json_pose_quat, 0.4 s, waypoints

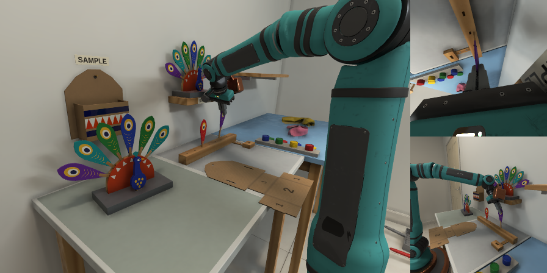R 603 -400 970, 9 -53 -84, 99 0 11, 3. Camera 98 458 1150, 55 -78 -29, -81 -59 4
{"arm": {"position": [0.603, -0.400, 0.970], "rotation": [0.230, 0.688, 0.670, -0.156], "gripper": 0.003}}

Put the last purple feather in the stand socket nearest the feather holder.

{"arm": {"position": [0.588, -0.394, 0.983], "rotation": [0.236, 0.689, 0.668, -0.152], "gripper": 0.000}}
